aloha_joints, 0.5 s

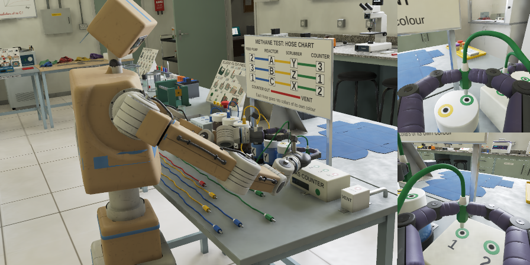R joints 57 20 -86 62 24 3 155, 648 -58 123, 78 62 0, 62 -78 0, 8, tips 0 -13 130, 0 11 131. L joints 53 15 -84 79 37 -28 139, 626 32 162, 93 -37 0, -37 -93 0, 7, tips 0 13 130, 0 -10 131. Torso joints 445. Base. Camera -122 -1327 629, 27 92 -28, 95 -30 -7
[0.927, 0.264, -1.466, 1.372, 0.639, -0.487, 2.419, 0.06, 0.000, 0.013, 0.130, 0.000, -0.010, 0.131, 0.988, 0.353, -1.499, 1.076, 0.412, 0.061, 2.712, 0.06, 0.000, -0.013, 0.130, 0.000, 0.011, 0.131, 0.445, 0.000, 0.000, 0.000]

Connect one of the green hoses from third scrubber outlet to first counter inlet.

[0.914, 0.256, -1.469, 1.353, 0.648, -0.470, 2.418, 0.00, 0.000, -0.005, 0.117, 0.000, 0.017, 0.110, 0.967, 0.344, -1.473, 1.055, 0.403, 0.083, 2.693, 0.00, 0.000, 0.004, 0.118, 0.000, -0.016, 0.110, 0.445, 0.000, 0.000, 0.000]
